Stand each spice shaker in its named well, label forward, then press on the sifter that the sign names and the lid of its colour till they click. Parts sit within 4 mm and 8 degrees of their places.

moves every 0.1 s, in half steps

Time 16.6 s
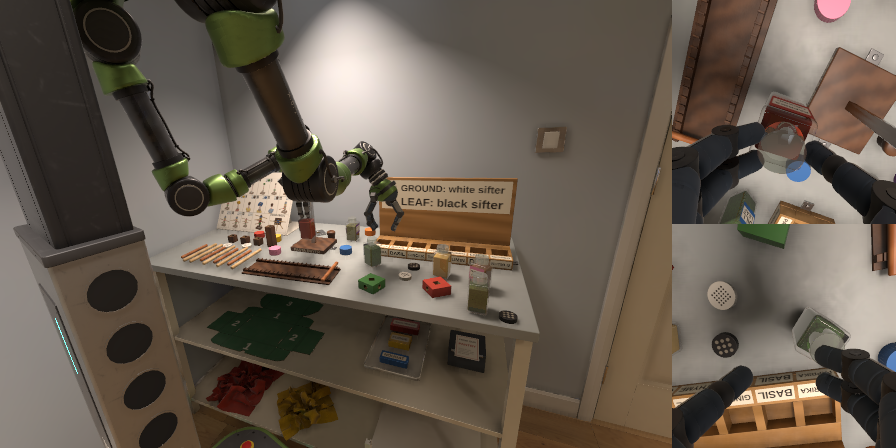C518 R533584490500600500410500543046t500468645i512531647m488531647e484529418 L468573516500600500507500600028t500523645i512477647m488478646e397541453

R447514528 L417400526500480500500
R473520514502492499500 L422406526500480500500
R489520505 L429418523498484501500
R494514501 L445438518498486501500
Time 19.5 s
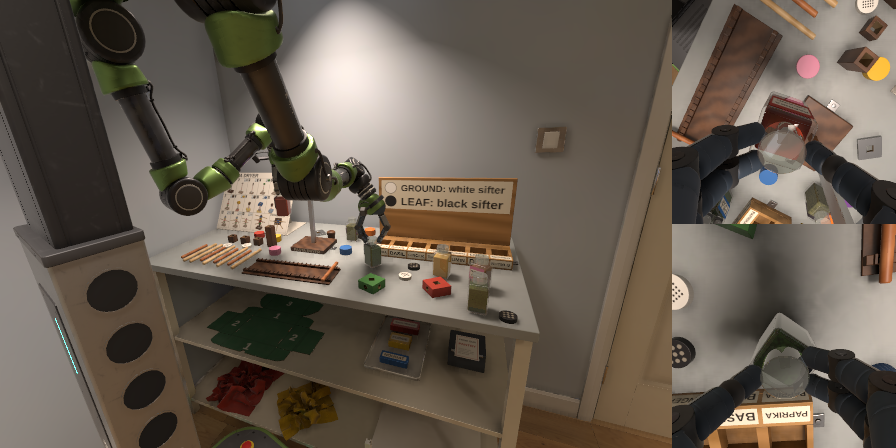C518 R526595494499600500407499538028t500476645i512522647m488521646e481529420 L449555523500600500492500600028t500523645i512477647m488478646e394541455

R499456498i500495499
R499442498
R499450498
R498470496
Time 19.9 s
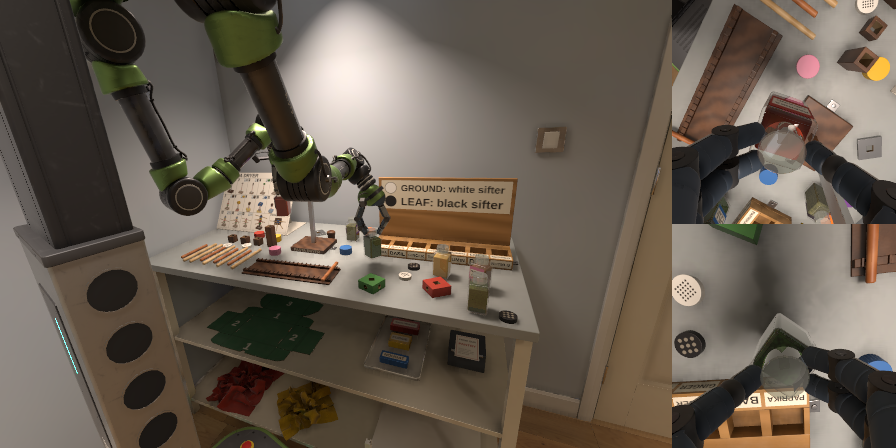C518 R526588494499600500407499538028t500476645i512522647m488521647e481529419 L449554523500600500492500600028t500523645i512477647m488478646e394541455

hold
hold
R499498498
hold
R496486502500496500500
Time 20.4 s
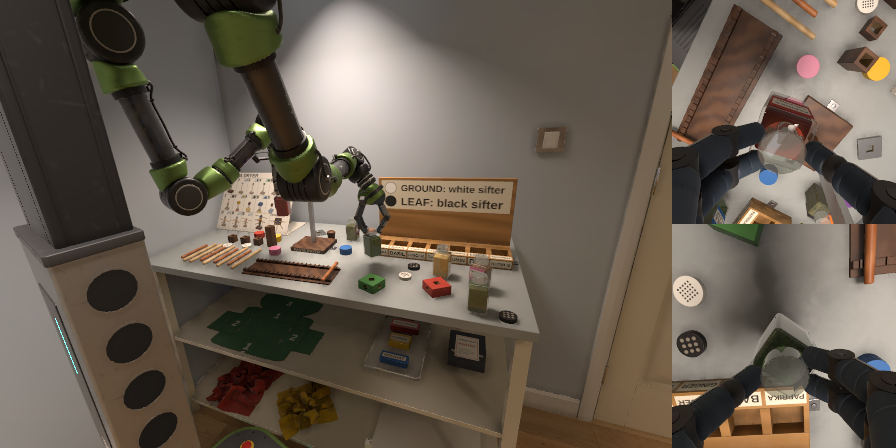C518 R526587494499600500407499538028t500476645i512522647m488521647e481529419 L449555523500600500492500600028t500523645i512477647m488478646e394541455

R492464506500492500500
R484438514502482499500
R475414522502474499500
R468398527502464499500
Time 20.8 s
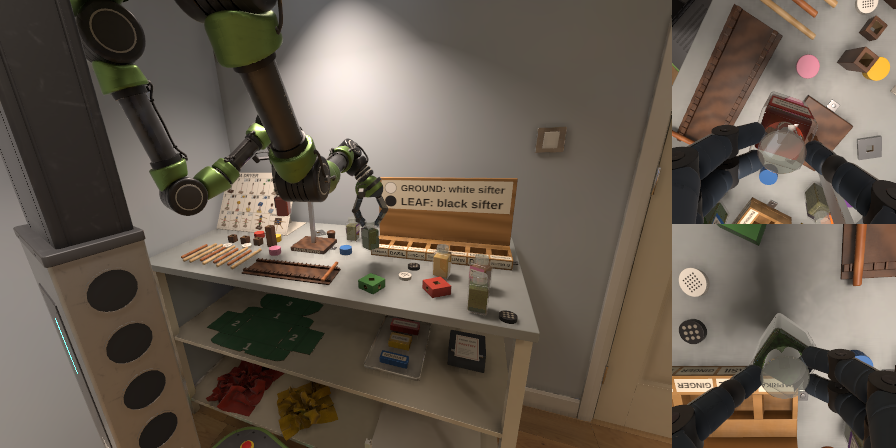C518 R524579496499600500405499530028t500476645i512522647m488521647e480529419 L449554523500600500492500600028t500523645i512477647m488478646e394541455

R464384533500458500500
R461378535500454500500
R460374538500452500500
R458376538500450500500
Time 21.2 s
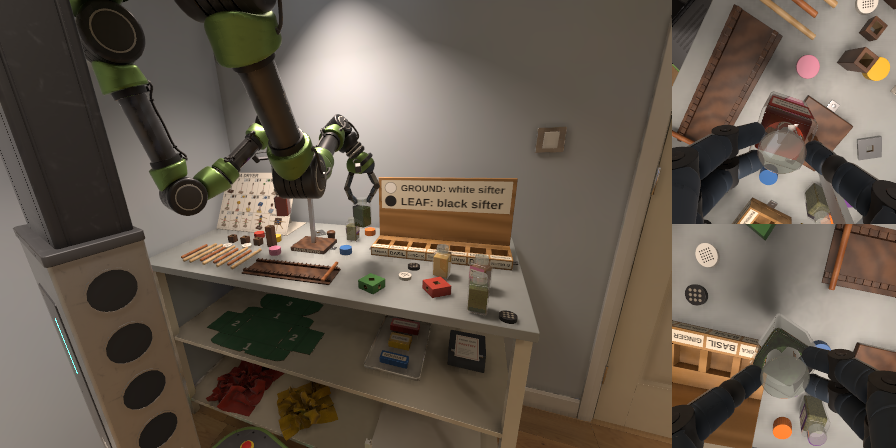C518 R518560502500600500400500505028t500476645i512522647m488521647e478528422 L449555523500600500492500600028t500523645i512477647m488478646e394541455

R458376538500450500500
R460374538500452500500
R460376538500452500500
R460376538500452500500
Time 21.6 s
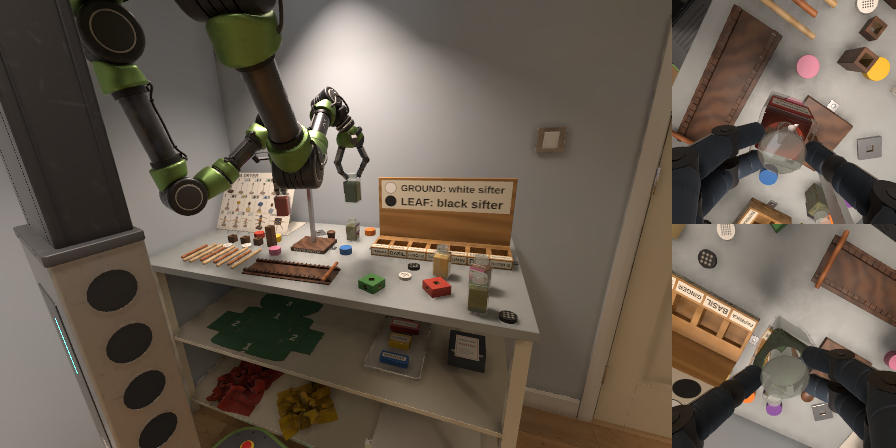C518 R512542508500600500402500480028t500476645i512522647m488521647e477523429 L449555523500600500492500600028t500523645i512477647m488478646e394541455

R458376538500450500500
R460382538500454500500
R464396531500462500500
R472420526501472502500
